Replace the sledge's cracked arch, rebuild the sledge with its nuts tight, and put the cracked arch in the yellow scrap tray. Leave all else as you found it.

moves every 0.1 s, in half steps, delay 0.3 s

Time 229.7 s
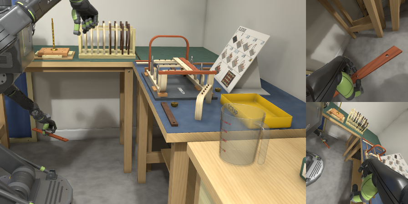C520 R440544544500600500519500598024t517519606i516574607m506543574r490541566l479539559e395537476 L345725715497600495451494413012t518472607i518436608m506455563r490457556l478458551e306618659

hold
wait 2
L502498501
L520496499499502497500
L557488498499504494500
L608476494497506491500
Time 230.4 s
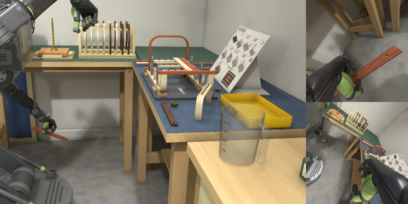C520 R439543544500600500519500598024t517519606i516574607m506543574r490541566l479539559e394535476 L345724716497600495451494413012t518472607i518436608m506455563r490457556l478458551e307616659

L658458485494508484500
L698438469491514477500
L726412449489520473500
L739382424487524469500e557518515
L738354394482530466500e558514525
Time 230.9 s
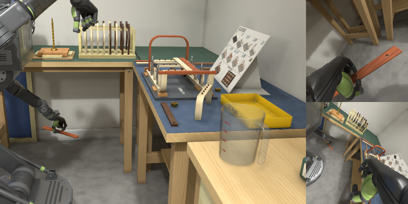C520 R439542544500600500519500598024t517519606i516574607m506543574r490541566l479539559e394535476 L368719714504600493447496415012t518472607i518436608m506455563r490457556l478458551e312618659

L714332368479538464500e557510534
L680316347476546464500e555506543
L637312332474550467500e555500550
L591320332472552474500e553496553
L546340345473550479500e548494547
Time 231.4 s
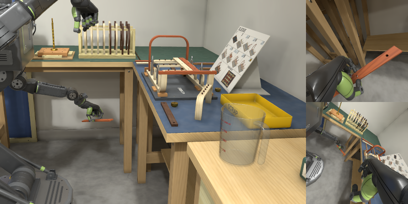C520 R440543544499600500519500598024t517519606i516574607m506543574r490541566l479539559e394535476 L430685689528593475428504431012t518472607i518436608m506455563r490457556l478458551e328623664

L514366366477544484500e539494539
L495398397481536489500e530492530
L489436434486526493500e520494521
L492470470492514497500e508496513
hold
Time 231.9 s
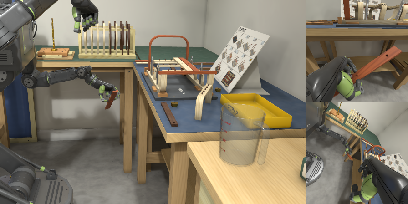C520 R440543544499600500519500598024t517519606i516574607m506543574r490541566l479539559e394535476 L452637641528575440405511471012t518472607i518436608m506455563r490457556l478458551e343622676

L499498502
hold
hold
R499498502
hold
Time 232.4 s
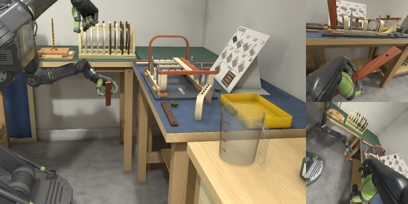C520 R440543544499600500519500598024t517519606i516574607m506543574r490541566l479539559e394535476 L451631635523572435403512479012t518472607i518436608m506455563r490457556l478458551e344621678

L499498504
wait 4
L500496500
L504490498500502500500
L506484495502504501500
L509480494502506501500e527496514
L513472492504508501500e535492519
